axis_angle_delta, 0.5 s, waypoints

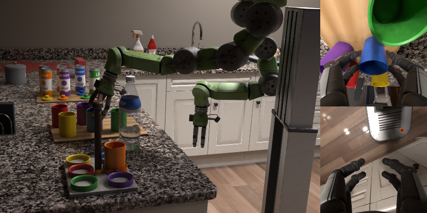R 246 -200 809, 0 0 -100, 12 99 0, 40, tips 18 -28 147, 18 28 146, -18 28 146, -18 -28 146. L 698 10 996, 35 16 -92, -40 91 1, 69, tips 19 43 146, 18 -43 147, -18 -43 147, -18 43 147. Base. Camera 388 1614 1471, 3 -96 -26, -100 -3 3

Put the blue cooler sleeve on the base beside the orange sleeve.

right gripper: 4.0; thumb: 0.0 0.0 0.0; index: 0.0 0.0 0.0; middle: 0.0 0.0 0.0; ring: 0.0 0.0 0.0
left position: 0.0 0.0 0.0; gripper: 3.9; thumb: 0.0 -1.0 -0.1; index: 0.0 1.1 -0.1; middle: 0.0 1.0 -0.1; ring: 0.0 -1.0 -0.1
base: 0.0 0.0 0.0
